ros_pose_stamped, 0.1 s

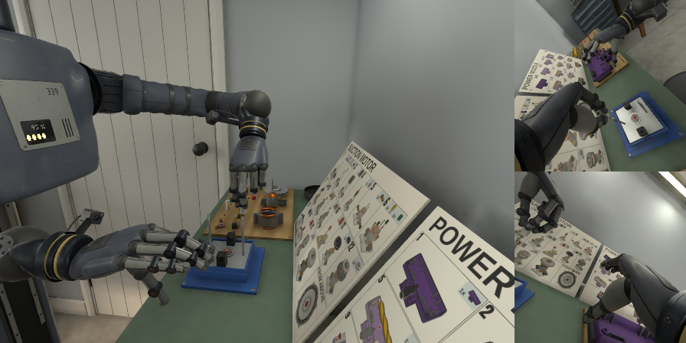R 414 -124 126, 76 11 -64, 65 -3 76, 96, tips 15 -12 123, 21 106 124, 4 106 125, -13 107 122, -28 104 102. L 465 77 163, 0 -3 -100, 2 100 -3, 3, tips 15 -38 124, 23 -53 125, 6 -59 126, -10 -42 56, -22 -42 51. Base. Camera 561 -421 372, -12 95 -28, 99 12 -1
right_pose: {position: {x: 0.4136, y: -0.1241, z: 0.1260}, orientation: {x: 0.634, y: 0.647, z: 0.337, w: 0.257}}
right_gripper: {position: 0.0960}
right_thumb: {thumb_x: 0.0150, thumb_y: -0.0121, thumb_z: 0.1231}
right_index: {index_x: 0.0211, index_y: 0.1057, index_z: 0.1242}
right_middle: {middle_x: 0.0040, middle_y: 0.1064, middle_z: 0.1253}
right_ring: {ring_x: -0.0125, ring_y: 0.1067, ring_z: 0.1216}
right_little: {little_x: -0.0282, little_y: 0.1044, little_z: 0.1022}
left_pose: {position: {x: 0.4648, y: 0.0766, z: 0.1627}, orientation: {x: -0.008, y: -1.000, z: 0.014, w: 0.002}}
left_gripper: {position: 0.0029}
left_thumb: {thumb_x: 0.0152, thumb_y: -0.0379, thumb_z: 0.1240}
left_index: {index_x: 0.0231, index_y: -0.0526, index_z: 0.1249}
left_middle: {middle_x: 0.0057, middle_y: -0.0590, middle_z: 0.1256}
left_ring: {ring_x: -0.0100, ring_y: -0.0424, ring_z: 0.0561}
left_little: {little_x: -0.0218, little_y: -0.0419, little_z: 0.0513}
base: {forward: 0.0000, left: 0.0000, turn_left: 0.000}

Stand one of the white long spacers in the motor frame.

right_pose: {position: {x: 0.4136, y: -0.1243, z: 0.1260}, orientation: {x: 0.634, y: 0.647, z: 0.336, w: 0.257}}
right_thumb: {thumb_x: 0.0149, thumb_y: -0.0120, thumb_z: 0.1231}
right_index: {index_x: 0.0211, index_y: 0.1056, index_z: 0.1243}
right_middle: {middle_x: 0.0039, middle_y: 0.1063, middle_z: 0.1253}
right_ring: {ring_x: -0.0126, ring_y: 0.1067, ring_z: 0.1216}
right_little: {little_x: -0.0282, little_y: 0.1043, little_z: 0.1022}
left_pose: {position: {x: 0.4626, y: 0.0777, z: 0.1586}, orientation: {x: -0.008, y: -1.000, z: 0.023, w: -0.013}}
left_gripper: {position: 0.0000}
left_thumb: {thumb_x: 0.0153, thumb_y: -0.0500, thumb_z: 0.1200}
left_index: {index_x: 0.0222, index_y: -0.0489, index_z: 0.1236}
left_middle: {middle_x: 0.0060, middle_y: -0.0507, middle_z: 0.1222}
left_ring: {ring_x: -0.0104, ring_y: -0.0420, ring_z: 0.0566}
left_little: {little_x: -0.0214, little_y: -0.0419, little_z: 0.0513}
base: {forward: 0.0000, left: 0.0000, turn_left: -0.001}
